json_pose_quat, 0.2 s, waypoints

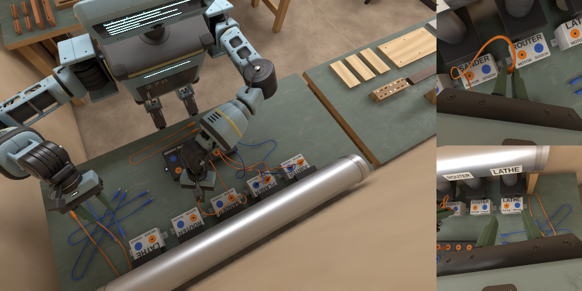R 528 -355 289, 61 10 -79, 16 -99 0, 46. L 591 -83 143, 45 -17 -87, -54 -83 -11, 11. Base. Camera 725 -95 935, -34 19 -92, 45 89 2
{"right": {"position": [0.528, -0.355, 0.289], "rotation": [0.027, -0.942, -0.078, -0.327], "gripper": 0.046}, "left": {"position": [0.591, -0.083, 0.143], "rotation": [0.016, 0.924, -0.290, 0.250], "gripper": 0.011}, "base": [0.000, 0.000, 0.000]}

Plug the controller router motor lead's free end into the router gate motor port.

{"right": {"position": [0.528, -0.355, 0.290], "rotation": [0.027, -0.941, -0.078, -0.328]}, "left": {"position": [0.616, -0.116, 0.116], "rotation": [0.062, 0.915, -0.261, 0.300], "gripper": 0.000}}
